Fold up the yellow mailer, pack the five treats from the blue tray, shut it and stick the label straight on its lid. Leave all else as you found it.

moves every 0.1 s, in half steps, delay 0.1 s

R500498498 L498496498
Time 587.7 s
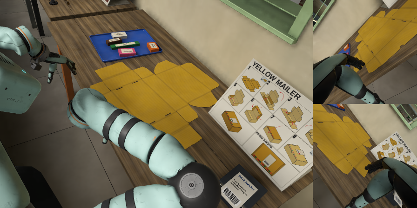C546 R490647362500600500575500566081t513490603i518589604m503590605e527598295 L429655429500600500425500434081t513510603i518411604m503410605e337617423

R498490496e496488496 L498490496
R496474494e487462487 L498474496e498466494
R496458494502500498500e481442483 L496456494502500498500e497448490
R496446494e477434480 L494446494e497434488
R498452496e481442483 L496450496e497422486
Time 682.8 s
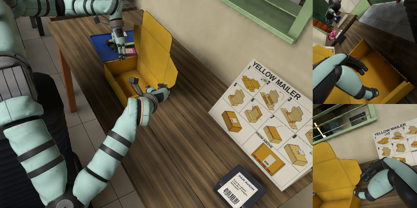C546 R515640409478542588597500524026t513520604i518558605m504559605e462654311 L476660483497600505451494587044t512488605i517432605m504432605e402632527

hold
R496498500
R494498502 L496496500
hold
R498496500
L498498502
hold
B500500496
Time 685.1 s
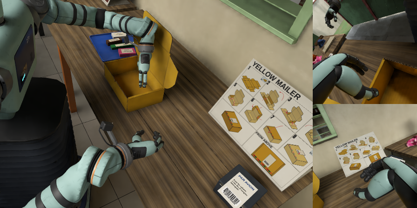C546 R511640357514542589599500485026t513520604i518558605m504559605e424655287 L504660441499600506489494599044t512488605i517432605m504432605e453632509

L496498506
L481498543498494498500i500501500
L467498582496490494500
L457502601496488494500
L455508603496488496500
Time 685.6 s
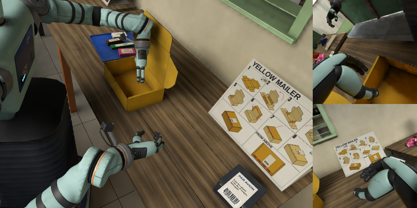C546 R511640356514542590599500485026t513520604i518558605m504559605e424655287 L500660450501600505485495599044t512489605i517432605m504432605e445632517

L457512601496490496500
L459512602496490496500e409498546
L459510602494490498500
L459508602492492501500
L461504604488494505500
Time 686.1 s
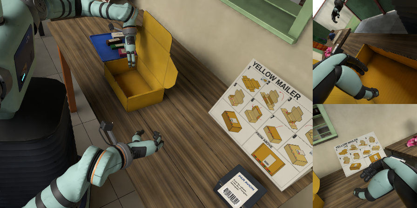C546 R511640357514542590599500485026t513520604i518558605m504559605e424655287 L489663478505600500474501597044t512489605i517433605m504432605e419631532

L463502606486494507500
L471506606490494507500
L483512607496494506500
L489518606500494504500
L493520606504492502500
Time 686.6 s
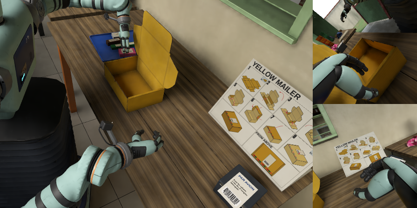C546 R511640357514542589599500485026t513520604i518558605m504559605e424655287 L480666509501599490468510594044t512489605i517433605m503432605e402626537

L495522606506492502500
L495522604508492501500
L497524604510492501500
L499526604510492501500
L501526604510492501500
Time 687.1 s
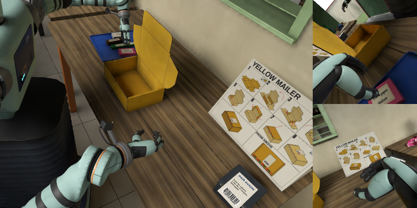C546 R511640357514543589599500485026t513520604i518558605m504559605e424655287 L479674539500600495461505592044t512489605i517433605m504432605e407627536

L500524596510492501500
L498514556508494501500
L499502516
L498496502
hold
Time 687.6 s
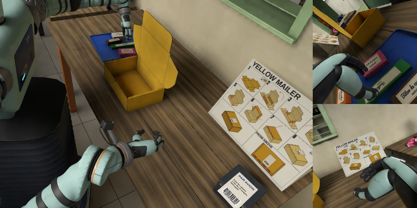C546 R511640357514543589599500485026t513520604i518558605m504559605e424655287 L479678555500600499456500590044t512489605i517433605m504432605e414628535

hold
hold
hold
L498496496
L500496494
hold
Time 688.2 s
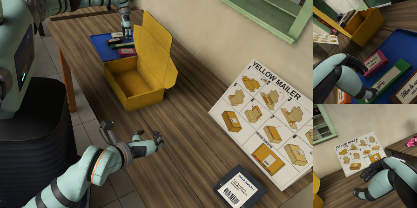C546 R511640357514543589599500485026t513520604i518558605m504559605e424655287 L479678555500600500456500590044t512489605i517433605m504432605e414628535

hold
hold
L496520498t501498500i500501500m500501500
L496542498500502500500t501494499i500504500m500502500
L498544500t500498500i500501500m500501500
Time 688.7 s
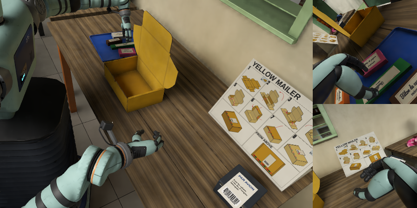C546 R511640357514543589599500485026t513520604i518558605m504559605e424655287 L479682555500600500457500590043t513488605i517433605m504433605e414629534

L498538500t500501500
L498530500
L498520498
L498508498
hold
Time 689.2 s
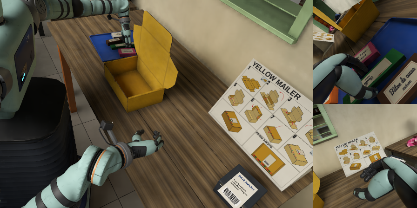C546 R511640357514543589599500485026t513520604i518558605m504559605e424655287 L479691555500600500457500590041t513487605i517434605m504434605e418634532

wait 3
Lt500495500i500505500m500505500
hold
Lm500505500
Lt500495500i500505500m500505500
Lt500495500i500505500m500505500
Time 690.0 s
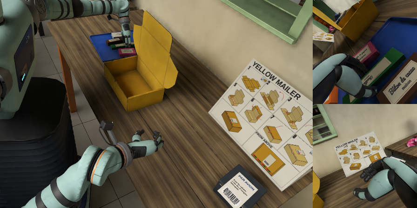C546 R511640357514543589599500485026t513520604i518558605m504559605e424655287 L479691555500600500457500590032t513483605i517439605m504439605e418634532

Lm500505500
Lt500499500i501500500m500501500
Lt500493498i500504499m500502499
Lt501486496i500507498m500503498
Lt501483495i499510497m500505498
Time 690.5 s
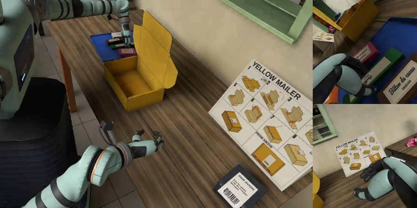C546 R511640357514543589599500485026t513520604i518558605m504559605e424655287 L479691555500600500457500590026t513480604i518442605m504441605e418634532

L498476498
L498436496i500511497m500507498
L495414480500492504500
L491416451499482508500
L489432425499474512500
